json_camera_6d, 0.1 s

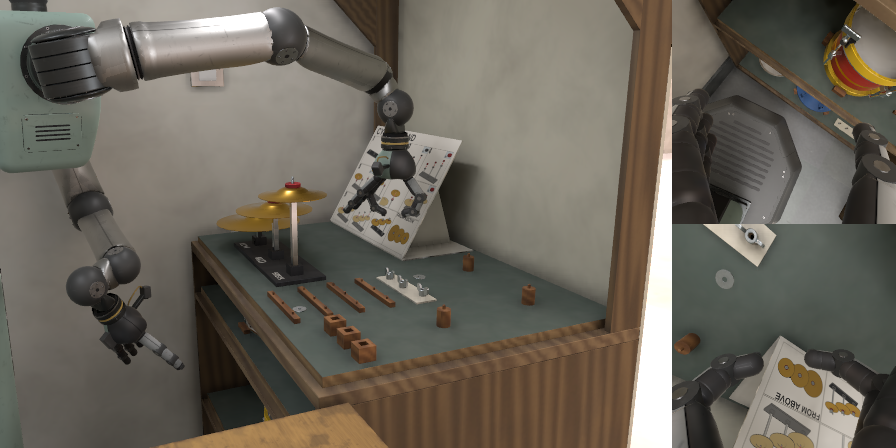R 127 -17 1421, 1 97 23, -90 -9 42, 34, tips 0 -27 129, 23 102 129, 0 25 131, -23 103 129. L -390 283 1388, 37 70 60, 81 7 -58, 126, tips 0 76 145, 23 -74 147, 0 -74 147, -23 -74 147. Base. Camera 1254, -1 -97 -24
{"right": {"position": [0.127, -0.017, 1.421], "rotation": [-0.430, 0.210, -0.878, -0.903, -0.092, 0.420], "gripper": 0.034, "thumb": [0.000, -0.027, 0.129], "index": [0.023, 0.102, 0.129], "middle": [0.000, 0.025, 0.131], "ring": [-0.023, 0.103, 0.129]}, "left": {"position": [-0.390, 0.283, 1.388], "rotation": [0.452, -0.707, 0.545, 0.810, 0.070, -0.582], "gripper": 0.126, "thumb": [0.000, 0.076, 0.145], "index": [0.023, -0.074, 0.147], "middle": [0.000, -0.074, 0.147], "ring": [-0.023, -0.074, 0.147]}, "base": [0.000, 0.000, 0.000]}

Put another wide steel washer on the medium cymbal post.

{"right": {"position": [0.152, 0.018, 1.389], "rotation": [-0.472, 0.205, -0.857, -0.881, -0.105, 0.460], "gripper": 0.035, "thumb": [0.000, -0.026, 0.129], "index": [0.023, 0.102, 0.129], "middle": [0.000, 0.025, 0.131], "ring": [-0.023, 0.103, 0.129]}, "left": {"position": [-0.390, 0.283, 1.388], "rotation": [0.452, -0.707, 0.544, 0.810, 0.070, -0.582], "gripper": 0.126, "thumb": [0.000, 0.076, 0.145], "index": [0.023, -0.074, 0.147], "middle": [0.000, -0.074, 0.147], "ring": [-0.023, -0.074, 0.147]}, "base": [0.000, 0.000, 0.000]}
